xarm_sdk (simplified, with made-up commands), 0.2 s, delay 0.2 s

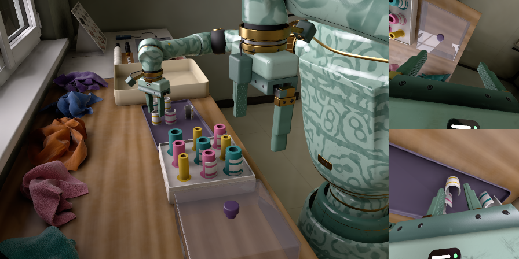R 545 -431 53, -1 -1 -100, 51 -86 1, 40. L 528 228 309, 0 0 -100, 0 100 0, 110. Base. Camera 774 638 552, -29 -83 -47, -94 34 -2
right.set_servo_cartesian([545.0, -431.2, 52.7, 179.6, 0.9, 30.6])
right.set_gripper_position(312)
left.set_servo_cartesian([527.9, 228.4, 308.9, -180.0, 0.0, -179.9])
left.set_gripper_position(850)
base.move(0.0, 0.0, 0.0)

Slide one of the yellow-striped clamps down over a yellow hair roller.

right.set_servo_cartesian([544.6, -431.3, 42.9, 179.6, 0.8, 30.6])
right.set_gripper_position(211)
left.set_servo_cartesian([527.8, 228.7, 308.9, -180.0, 0.0, -179.9])
base.move(0.0, 0.1, 0.0)
